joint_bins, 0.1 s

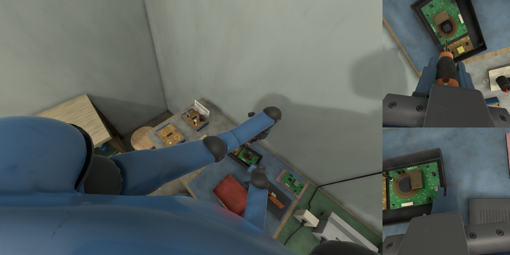R joints 4 -20 115 -14 -55 22, 447 -290 845, 62 -25 -74, -38 -92 -1, 2. L joints -42 54 43 0 -97 -109, 552 -206 965, 0 0 -100, -48 87 0, 33. Torso joints 708. Base. Camera 97 22 1622, 54 17 -83, 30 -95 0

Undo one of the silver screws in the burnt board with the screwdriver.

128 128 128 128 128 128 1 128 128 128 128 128 172 62 128 128 128 128
